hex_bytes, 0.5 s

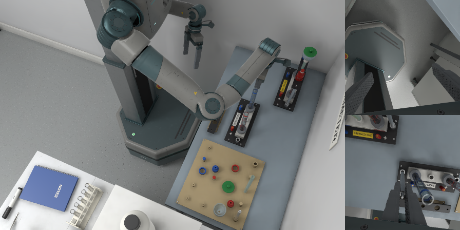R 309 1343 815, 0 100 0, -41 0 -91, 10. L 6 1472 1060, -13 92 -36, 38 -29 -88, 128. Base. Camera 2309, -5 89 45, 100 6 0

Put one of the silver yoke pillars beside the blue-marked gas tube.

80A8008F6800800800FFF800800800800800800000800800800
